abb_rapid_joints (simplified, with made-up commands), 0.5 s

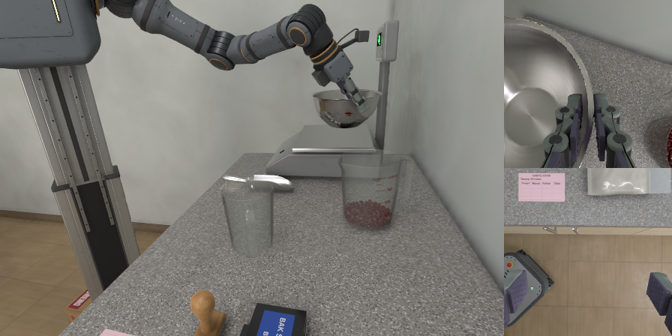R joints 42 11 79 27 -108 141, 633 -226 285, 23 27 -94, 70 -71 -4, 106. L joints 12 55 83 18 -85 62, 484 656 231, 13 60 -79, 94 -33 -10, 10. Torso joints 939. Camera 995 91 346, -84 42 -34, 47 88 -9
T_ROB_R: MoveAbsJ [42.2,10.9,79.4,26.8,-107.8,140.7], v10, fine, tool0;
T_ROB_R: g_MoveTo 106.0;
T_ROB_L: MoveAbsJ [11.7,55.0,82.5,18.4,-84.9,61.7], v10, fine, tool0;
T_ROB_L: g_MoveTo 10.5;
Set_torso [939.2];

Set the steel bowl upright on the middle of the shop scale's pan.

T_ROB_R: MoveAbsJ [42.2,11.0,79.3,26.8,-107.8,140.7], v10, fine, tool0;
T_ROB_L: MoveAbsJ [10.9,59.9,69.6,20.8,-86.2,75.0], v300, fine, tool0;
T_ROB_L: g_MoveTo 0.0;
